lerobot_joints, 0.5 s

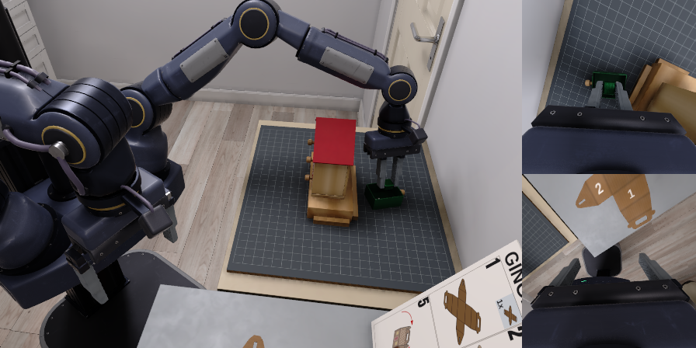R joints -34 21 -14 82 -14 85 23, 450 -120 256, 0 0 -100, 0 -100 0, 110. L joints 23 44 -2 56 -4 66 -67, 598 437 73, 18 -16 -97, -68 -74 0, 23. Torso joints 439. Base. Camera 782 -276 700, -46 59 -66, 80 61 -1
{"right_j1.pos": -34.2, "right_j2.pos": 21.3, "right_j3.pos": -13.8, "right_j4.pos": 82.1, "right_j5.pos": -13.6, "right_j6.pos": 84.5, "right_j7.pos": 23.2, "right_grip.pos": 100, "left_j1.pos": 23.2, "left_j2.pos": 44.1, "left_j3.pos": -1.5, "left_j4.pos": 56.0, "left_j5.pos": -4.5, "left_j6.pos": 66.1, "left_j7.pos": -67.3, "left_grip.pos": 21, "t1.pos": 439.0, "forward.pos": 0.0, "left.pos": 0.0, "turn_left.pos": 0.0}

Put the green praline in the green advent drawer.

{"right_j1.pos": -34.2, "right_j2.pos": 21.3, "right_j3.pos": -13.8, "right_j4.pos": 82.1, "right_j5.pos": -13.5, "right_j6.pos": 84.5, "right_j7.pos": 23.2, "right_grip.pos": 100, "left_j1.pos": 24.4, "left_j2.pos": 46.1, "left_j3.pos": -1.5, "left_j4.pos": 58.0, "left_j5.pos": -4.3, "left_j6.pos": 62.0, "left_j7.pos": -67.8, "left_grip.pos": 20, "t1.pos": 439.1, "forward.pos": 0.1, "left.pos": 0.0, "turn_left.pos": 0.0}
